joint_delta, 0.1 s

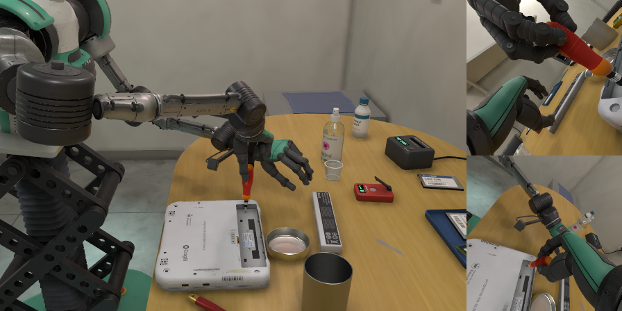R joints 93 60 -98 100 112 -51 -47, 489 -166 125, -1 -1 -100, 24 97 -1, 14, tips 12 31 124, 24 57 124, 8 64 125, -10 43 56, -22 42 51. L joints 32 2 -42 76 -6 -12 8, 617 -116 70, 68 -27 -69, -45 59 -67, 44, tips 15 -17 124, 23 -76 125, 6 -76 125, -10 -40 66, -22 -39 59. Torso joints 239. Camera 439 -1012 574, 2 90 -43, 100 -3 0

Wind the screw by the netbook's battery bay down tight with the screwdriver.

R538546443614242603933487t507527489i498494498m498482491r500500500l500500500 L501499500499500500500501t500500500i500500500l500500500
